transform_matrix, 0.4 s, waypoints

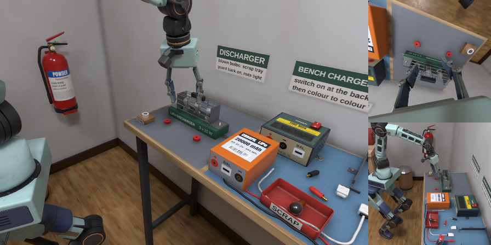R 536 67 139, 21 16 -96, -81 57 -8, 72. Base. Camera 271 -541 417, 34 80 -49, 92 -38 3
matrix: -0.541 -0.814 0.212 0.536 -0.803 0.575 0.159 0.067 -0.251 -0.085 -0.964 0.139; gripper: 0.072
base: 0.000 0.000 0.000

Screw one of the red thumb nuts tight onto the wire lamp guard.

matrix: -0.018 -0.999 0.047 0.548 -0.998 0.021 0.063 0.010 -0.064 -0.046 -0.997 0.088; gripper: 0.054
